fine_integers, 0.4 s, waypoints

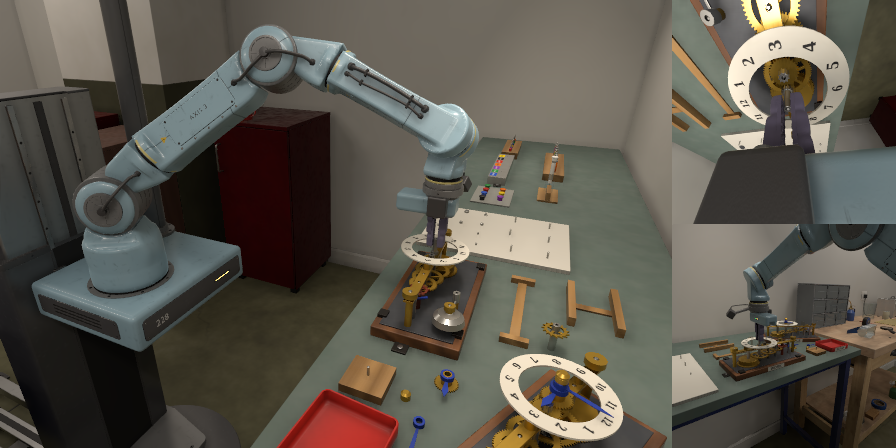R 649 195 110, 1 -1 -100, -100 1 -1, 7. Base. Camera 781 -530 461, -39 83 -41, 91 42 0
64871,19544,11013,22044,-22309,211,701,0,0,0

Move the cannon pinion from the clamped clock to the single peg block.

64971,18807,15684,22056,-22308,237,38,5,1,0
